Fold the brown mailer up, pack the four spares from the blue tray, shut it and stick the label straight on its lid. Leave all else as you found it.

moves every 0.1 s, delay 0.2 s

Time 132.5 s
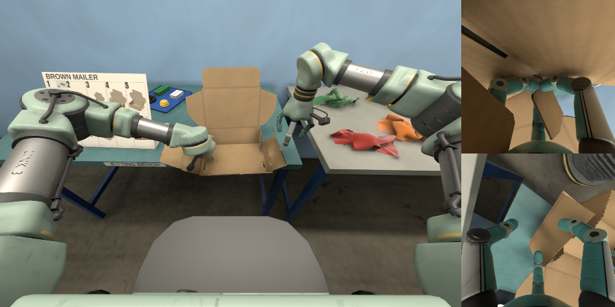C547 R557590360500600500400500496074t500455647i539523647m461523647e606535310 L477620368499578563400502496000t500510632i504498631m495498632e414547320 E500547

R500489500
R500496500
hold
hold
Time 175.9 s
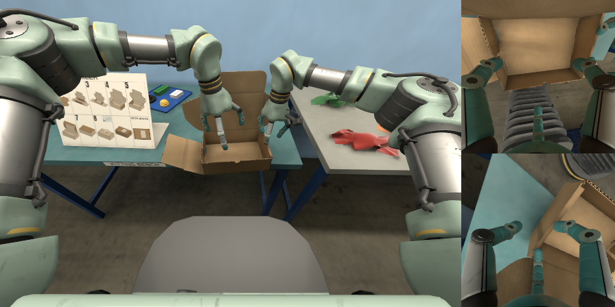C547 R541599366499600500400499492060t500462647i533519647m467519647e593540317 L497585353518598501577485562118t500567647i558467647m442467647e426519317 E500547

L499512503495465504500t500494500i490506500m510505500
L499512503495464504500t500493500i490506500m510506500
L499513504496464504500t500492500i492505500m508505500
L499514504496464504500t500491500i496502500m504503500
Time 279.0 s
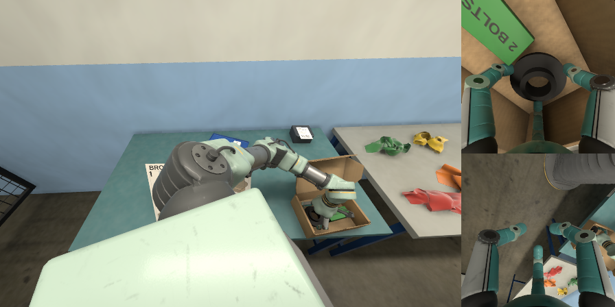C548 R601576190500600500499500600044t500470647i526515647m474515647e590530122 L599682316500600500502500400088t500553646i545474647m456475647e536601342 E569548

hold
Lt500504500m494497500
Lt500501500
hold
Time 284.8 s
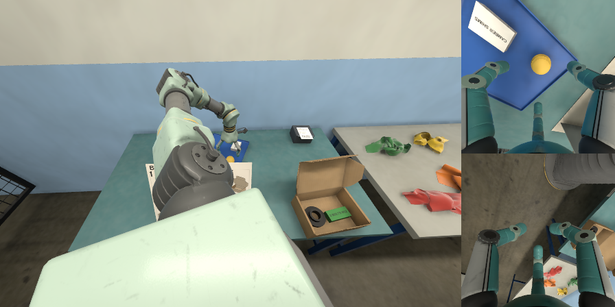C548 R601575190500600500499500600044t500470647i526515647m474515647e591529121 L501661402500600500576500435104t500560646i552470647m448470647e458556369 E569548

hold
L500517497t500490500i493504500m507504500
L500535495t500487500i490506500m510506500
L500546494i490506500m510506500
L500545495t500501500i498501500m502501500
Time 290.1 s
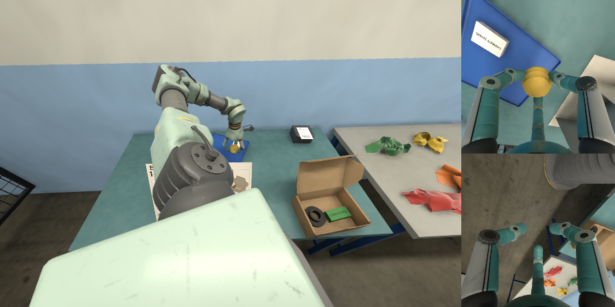C548 R601575190500600500499500600044t500470647i526515647m474515647e591529122 L510647395500600500571500430042t500527646i527484646m475486646e455552368 E569548

L542439471500510500500
L543442469500510500500
L546447465500510500500
L549453461500510501500
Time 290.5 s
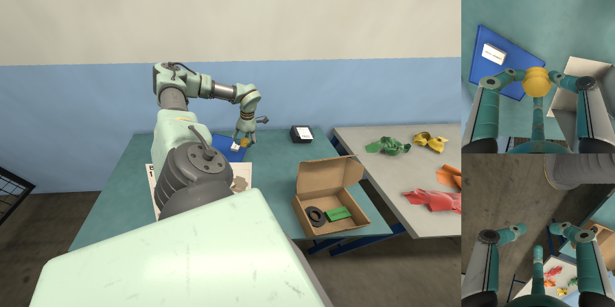C548 R601576190500600500499500600044t500470647i526515647m474515647e591529122 L523628386501600500564500423042t500527646i527484646m475486646e457552369 E569548

L551462456500510501500e548512513
L553470452499509500500e555510511
L554477449500509500500
L555481448500509500500
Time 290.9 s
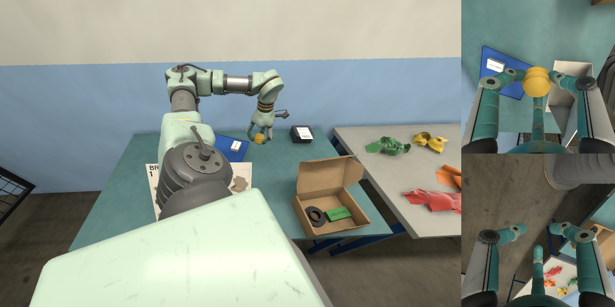C548 R601576190500600500499500600044t500470647i526515647m474515647e591529122 L539615374500600500555500416041t500527646i527484646m475486646e470556372 E569548

L555484446500510500500i480512491m519510491
L555485446500510500500
L555486446500510500500
L555486446500510500500
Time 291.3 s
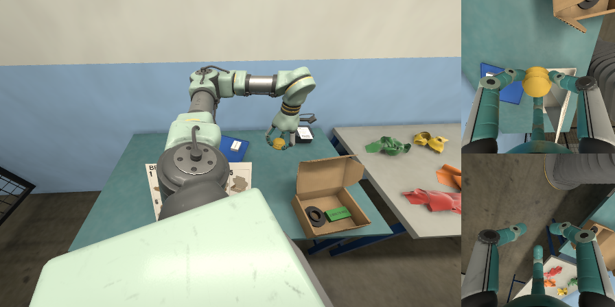C548 R601575190500600500499500600044t500470647i526515647m474515647e590529122 L556609359500600500546500411041t500527646i527484646m476486646e490558374 E569548

L555489445500510500500
L555494445500510499500
L553504445500510499500
L550515447500510499500
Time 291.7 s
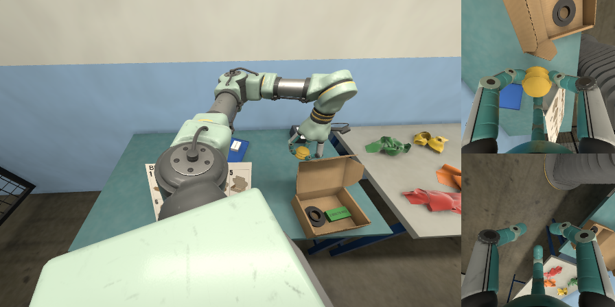C548 R601575190500600500499500600044t500470647i526515647m474515647e590529122 L573606342500600500536500407041t500527646i527485646m476486646e513558370 E569548

L545529449500510500500
L539543454500510500500
L533553461500509499500
L526562468499508499500e530541473
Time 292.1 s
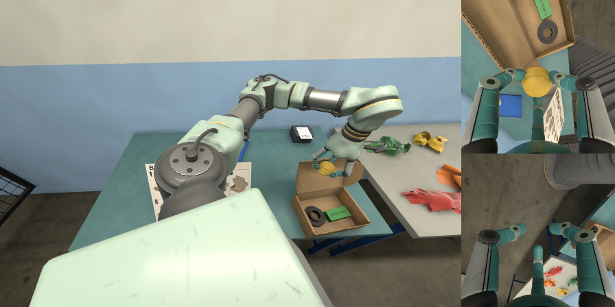C548 R601575190500600500499500600044t500470647i526515647m474515647e590529122 L589611326500600500526500403041t500527646i527485646m476486646e532562362 E569548

L518568477499506499500e519546476
L512573486e510548479
L506575494500503499500e502548482
L501576499
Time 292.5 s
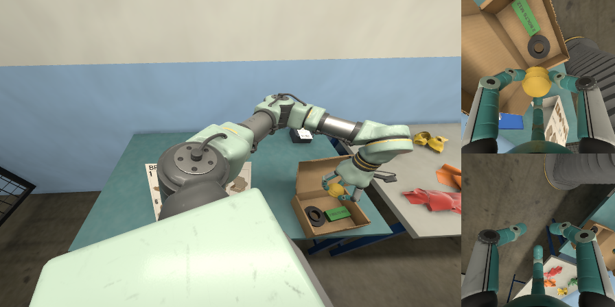C548 R601576190500600500499500600044t500470647i526515647m474515647e590529122 L597631316499600500518500402041t500527646i527485646m476486646e539575354 E569548

L499564501500501499500
L498542502
hold
hold
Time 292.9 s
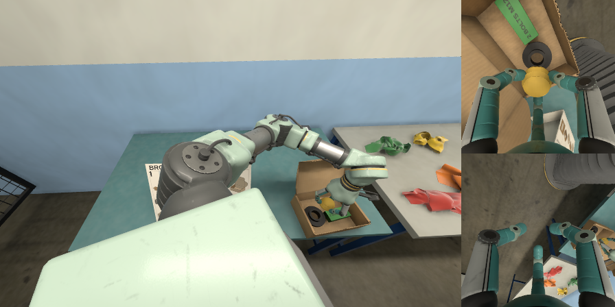C548 R601576190500600500499500600044t500470647i526515647m474515647e590529122 L599653316500600500516500401041t500527646i527485646m476486646e538587350 E569548

hold
hold
hold
hold
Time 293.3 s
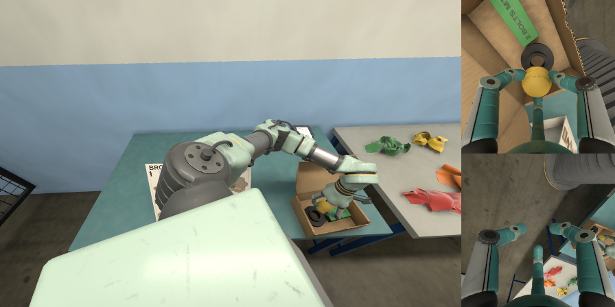C548 R601576190500600500499500600044t500470647i526515647m474515647e590529122 L599656316500600500516500401041t500527646i527485646m476486646e537588350 E569548

hold
L498498502
hold
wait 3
L499516500
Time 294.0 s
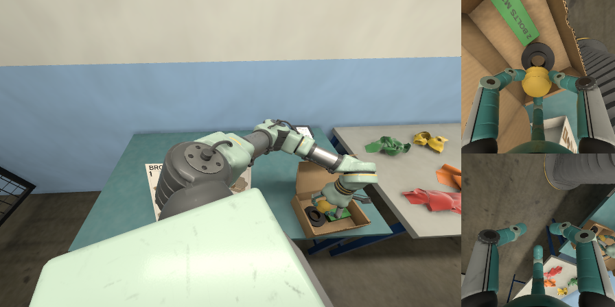C548 R601576190500600500499500600044t500470647i526515647m474515647e590529122 L599656316500600500516500401041t500527646i527485646m476486646e537588350 E569548

L500534500
L499545500
L499544500
L499535500
L499527500
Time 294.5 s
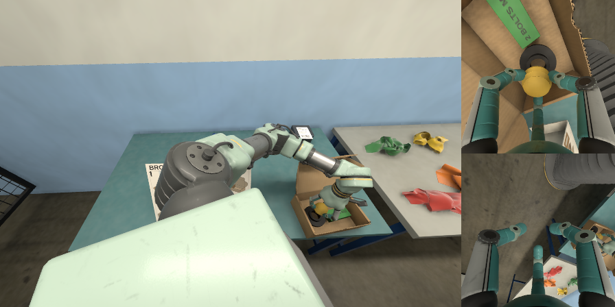C548 R601576190500600500499500600044t500470647i526515647m474515647e590529122 L599666316500600500516500401041t500527646i527485646m476486646e537594347 E569548

L498517500
hold
hold
hold
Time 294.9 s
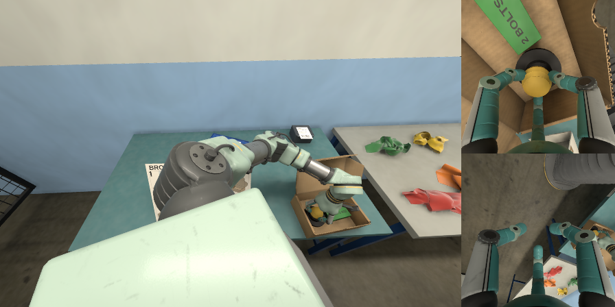C548 R601576190500600500499500600044t500470647i526515647m474515647e590529122 L599675316500600500516500401041t500527646i527485646m476486646e536598345 E569548

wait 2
Lt501489496i485509494m514508494
Lt500496499i495503499m505503499
Lt500501500i501500500m499500500
Lt500502500i502499500m498499500
Lt500503500i502499500m497498500
Lt500504500i503498500m497498500
Lt500514500i511494500m488493500
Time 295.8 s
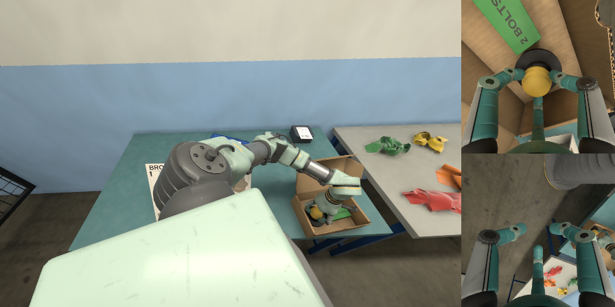C548 R601576190500600500499500600044t500470647i526515647m474515647e590529122 L599675316500600500516500401046t500529646i529484646m474485646e536598345 E569548

L499499500t500519500i519489500m484491500
Li514492500
Lt500508500i505497500
hold
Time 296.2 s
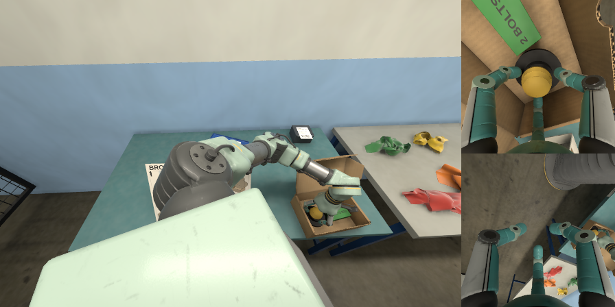C548 R601576190500600500499500600044t500470647i526515647m474515647e590529122 L599675316500600500516500401075t500545647i541476647m462478647e536598345 E569548

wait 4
L499498500
L499496500
L499490500
L499481500
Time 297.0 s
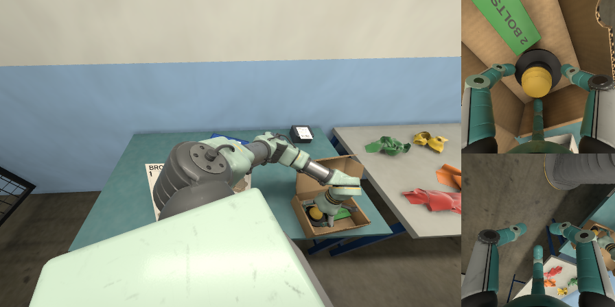C548 R601576190500600500499500600044t500470647i526515647m474515647e590529122 L599675316500600500516500401083t500549647i543475647m457475646e536598345 E569548

L498463500e503484509
L498445499500499500500e504474513
L496431500500497500500e503467517
L493425501500494500500e503462518
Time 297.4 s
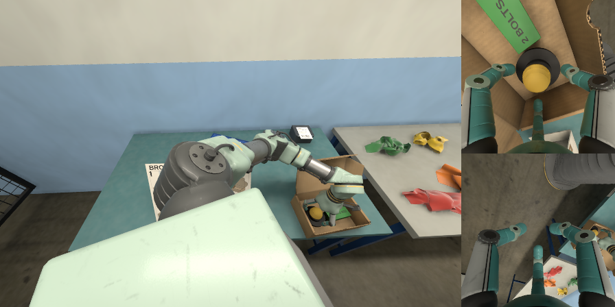C548 R601576190500600500499500600044t500470647i526515647m474515647e590529122 L599668316500600500516500401083t500549647i543475647m457475646e537593348 E569548

L488424505500489500500e499461520
L483424508501484500500e495462520
L478426512501478500500
L474427515501474500500
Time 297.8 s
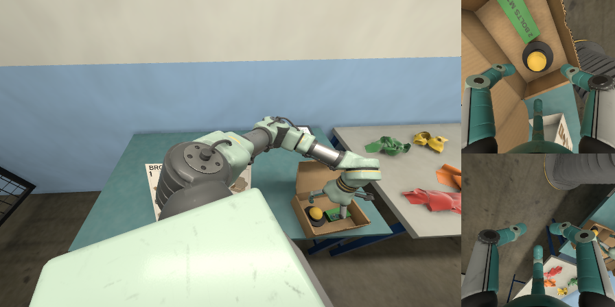C548 R601576190500600500499500600044t500470647i526515647m474515647e590530122 L597646317501600500524500403083t500549647i543475647m457475646e536582354 E569548

L470429518500471500500
L468432520500469500500
L464438527500467500500
L460446534501465500500
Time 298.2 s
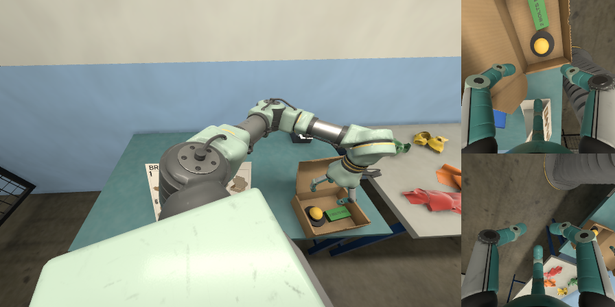C548 R601575190500600500499500600044t500470647i526515647m474515647e590529122 L589623321501600501549500413083t500549647i543475647m457475646e530570361 E569548

L456460544501464500500
L454474551501464500500e446491521
L454488557500465499500e439497519
L454498561500467499500e438500515
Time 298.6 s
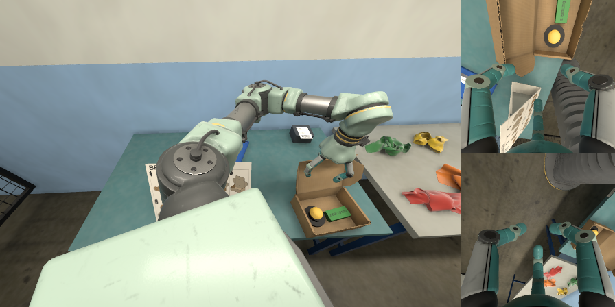C548 R601575190500600500499500600044t500470647i526515647m474515647e590529122 L578607332502600502578500437083t500549647i543475647m457475646e516563369 E569548

L454503562501468499500
L454505562501468499500
L454506562501468499500
L454506562501468499500
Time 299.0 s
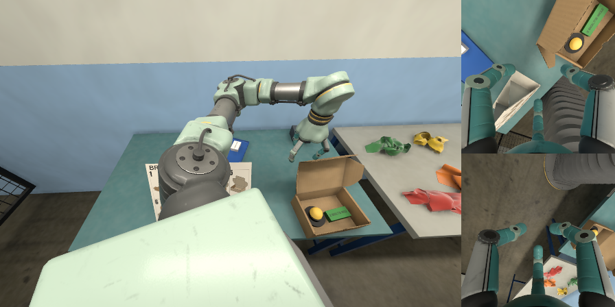C548 R601575190500600500499500600044t500470647i526515647m474515647e590529121 L564607351502600503595499469083t500549647i543475647m457475646e496563373 E569548

L454506562501469499500
L455507562501469499500
L456509562501468498500
L456513561501468498500
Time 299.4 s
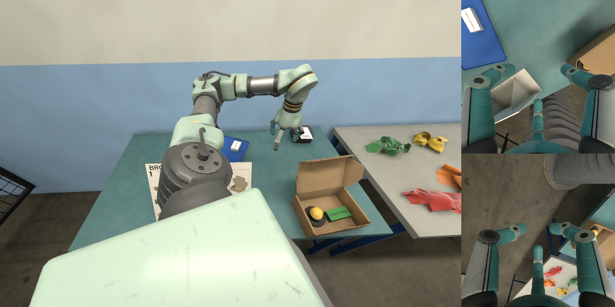C548 R601575190500600500499500600044t500470647i526515647m474515647e590529121 L550609371502600504600498503083t500549647i543475647m457475646e478560373 E569548

L457519560501467498500
L459526559501468498500
L461533556501468498500
L463538554501468498500
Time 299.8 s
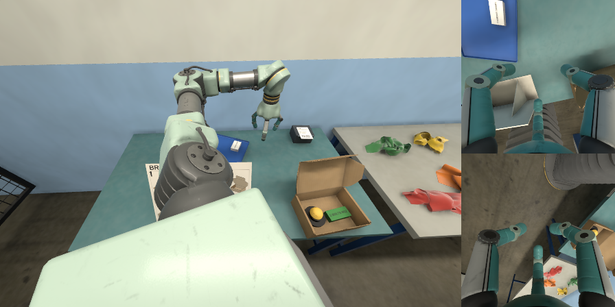C548 R601575190500600500499500600044t500470647i526515647m474515647e591529121 L537614390502600505593496537083t500549647i543475647m457475646e466556372 E569548

L464541553501468498500
L465543552501468497500
L466544551502468497500
L466545550502468497500
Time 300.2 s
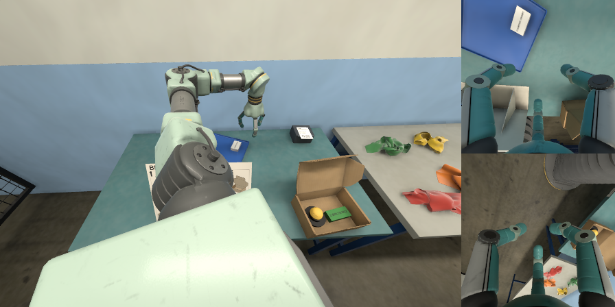C548 R601575190500600500499500600044t500470647i526515647m474515647e591529121 L526626407502600505575495566083t500549647i543475647m457475646e464556371 E569548

L466545550501469498500
L467542548501470498500
L476531534501478498500
L485517519
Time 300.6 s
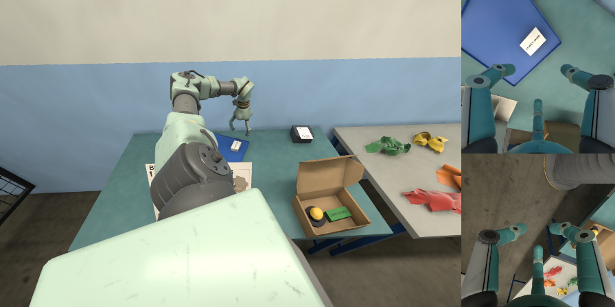C548 R601575190500600500499500600044t500470647i526515647m474515647e591529121 L516641424503600506548493588083t500549647i543475647m457475646e468562371 E569548

hold
L497500501
hold
hold
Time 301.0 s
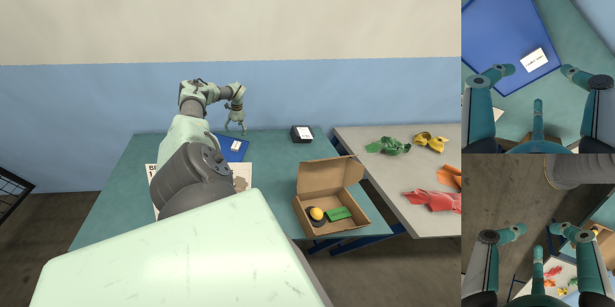C548 R601575190500600500499500600044t500470647i526515647m474515647e590529121 L511647430503600508534492594083t500549647i543475647m457475646e470565371 E569548

R499500499
R499504499e501505502 L500503499e503505500
R499512499e501513501 L500511499e503513500
R499521498e501522501 L500521498e503522500
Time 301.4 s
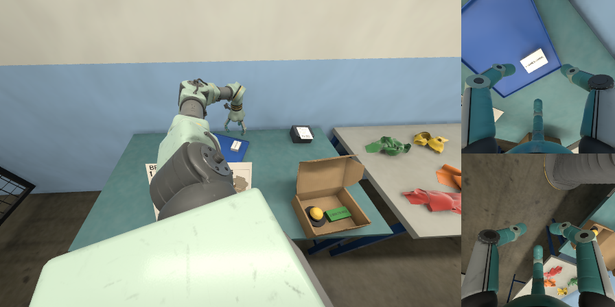C548 R601575190500600500499500600044t500470647i526515647m474515647e591530121 L511647431503600508534491594083t500549647i543475647m457475646e471565372 E569548

R499528498e501528501 L500527498e503529500
R500530498e501530501 L499529498e502532500
R500528499e501529502 L499526499e501531500
R499520499e501523502 L499519499e500524500
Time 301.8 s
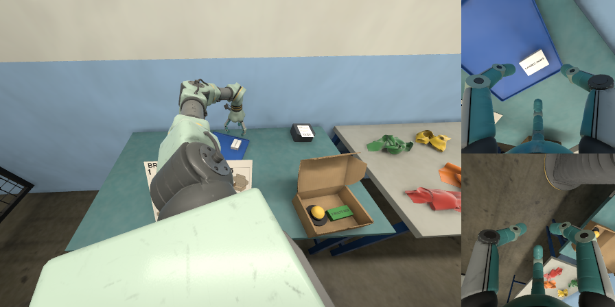C548 R601576190500600500499500600044t500470647i526515647m474515647e591531121 L511648431503600508534491594083t500549647i543475647m457475646e471567372 E569548

hold
hold
R499500498
hold
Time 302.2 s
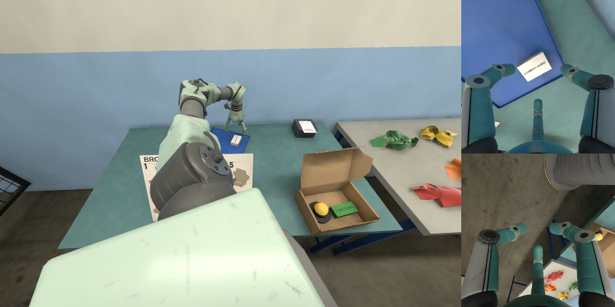C548 R601575190500600500499500600044t500470647i526515647m474515647e591529121 L511647431503600508534491594083t500549647i543475647m457475646e470565372 E569548

hold
hold
hold
L499517497t500505500i503498500m496498500
L499535495
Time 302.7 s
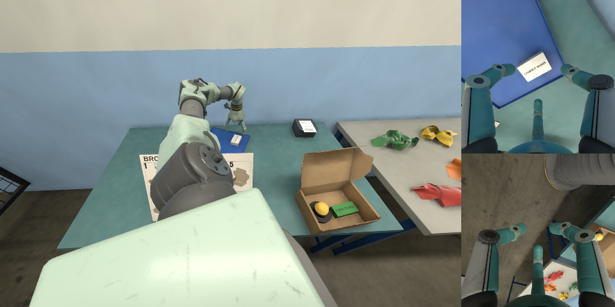C548 R601575190500600500499500600044t500470647i526515647m474515647e591529121 L511647431503600508534491594083t500549647i543475647m457475646e471565372 E569548

L500546494500499501500i503498500
L500546495t500501500
L500538497
L499530497
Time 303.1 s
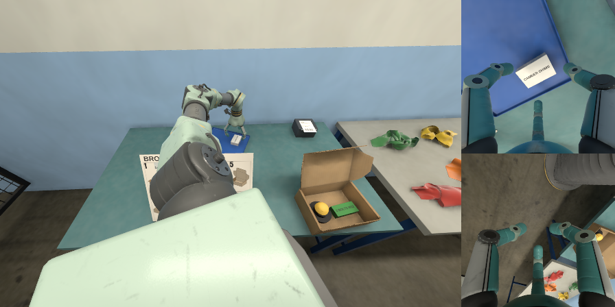C548 R601575190500600500499500600044t500470647i526515647m474515647e591529121 L512659430503600508534492594091t500554647i546474647m454473646e475571371 E569548

L499518498
hold
hold
hold
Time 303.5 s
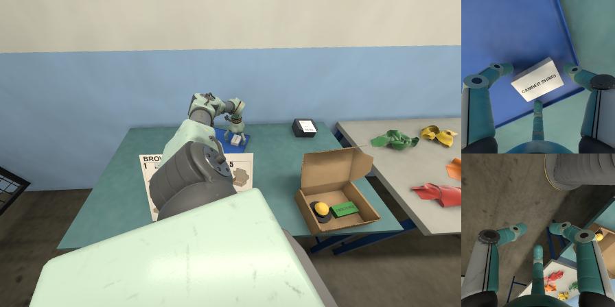C548 R601575190500600500499500600044t500470647i526515647m474515647e591529121 L511667429502600508533492594091t500554647i546473647m453473646e478576370 E569548

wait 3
L500498498
hold
hold
L499498498
hold
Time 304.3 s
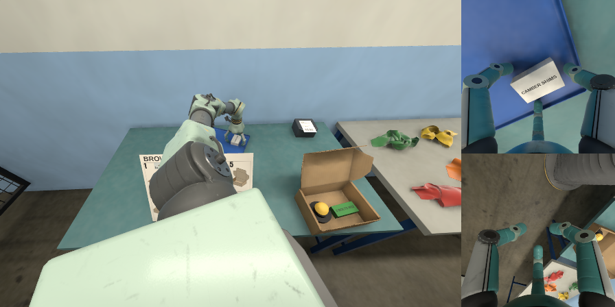C548 R601575190500600500499500600044t500470647i526515647m474515647e591529121 L511667429502600508533492594091t500554647i546473647m453473646e478577370 E569548

hold
L500498498
hold
Lt500495500i496502500m505503500
hold
Lt500495500i496502500
Lt500495500i496503500m505503500
Lt500495500i496503500m504502500
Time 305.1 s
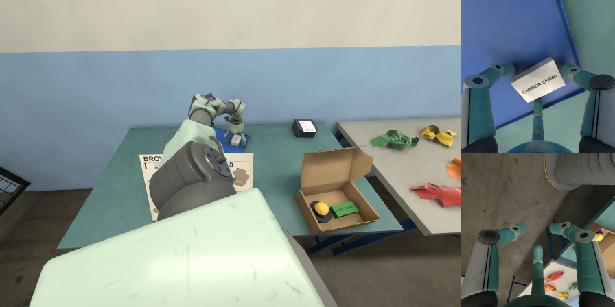C548 R601575190500600500499500600044t500470647i526515647m474515647e591529121 L512667429502600508533492594084t500550647i543475647m457475646e478576370 E569548

Lt500495500i496503500m504502500
Lt500495500i496502500m504502500
Lt500495500i495502500m504502500
Lt500495500i495502500m504502500
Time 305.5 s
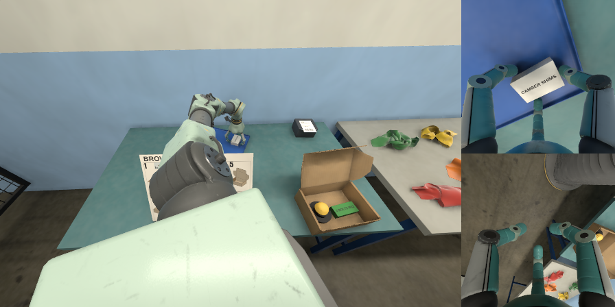C548 R601575190500600500499500600044t500470647i526515647m474515647e591529121 L512667429502600508533492594074t500545647i539478647m461478646e478576370 E569548

Lt500495500i495502500m504502500
Lt500495500i496503500m504502500
Lt500495500i495503500m504502500
Lt500501500m504503500
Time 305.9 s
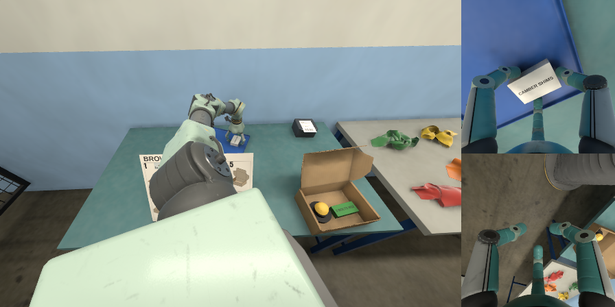C548 R601575190500600500499500600044t500470647i526515647m474515647e591529121 L512667429502600508533492594063t500539647i534480647m466480646e478576370 E569548

Lt500502500i495503500m504503500
Lt500496499i496503499m503502499
Lt500487497i487507496m512506497
Lt500481494i479511491m520511492
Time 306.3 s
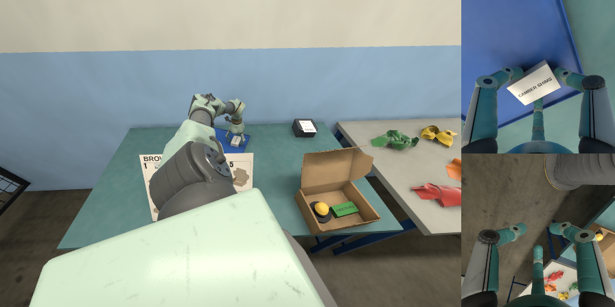C548 R601575190500600500499500600044t500470647i526515647m474515647e591529121 L512667429502600508533492594057t500538647i531483647m468483647e478576370 E569548

Lt500481494i477513490m523513491
Lt500483495
L499496499t500484495m522512491
L499493499m522511491
L500479498i477512491
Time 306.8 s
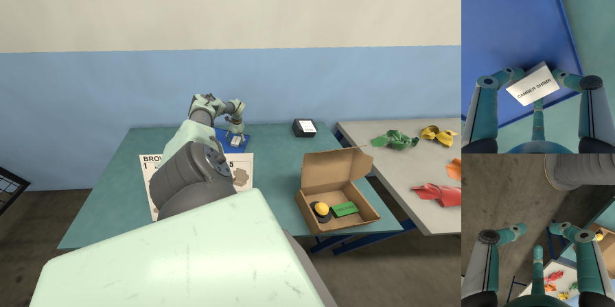C548 R601575190500600500499500600044t500470647i526515647m474515647e591529121 L512667429502600508533492594052t500533646i530483646m470483646e478576370 E569548

L501458496
L505439493
L510429487500498500500
L518429479500497500500
